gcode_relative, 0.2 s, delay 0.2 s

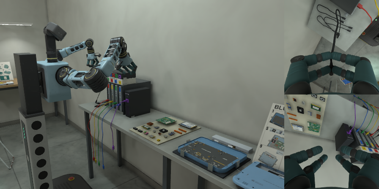R 418 -332 1122, 50 18 -85, -34 94 1, 36, tips 19 -26 111, 19 26 111, -19 18 131, -19 -19 131. L 496 335 1090, 15 9 -98, -84 -51 -18, 0, tips 19 5 108, 19 -6 108, -19 -9 108, -19 8 108. Base. Camera -377 -1464 1324, 60 76 -24, 78 -62 -1

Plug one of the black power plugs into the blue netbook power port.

T1 G91 G1 X0.0 Y0.0 Z0.0 A0.0 B0.0 C0.0 S36.5
T2 G91 G1 X-20.1 Y-10.9 Z48.8 A3.6 B-0.9 C-10.9 S0.2
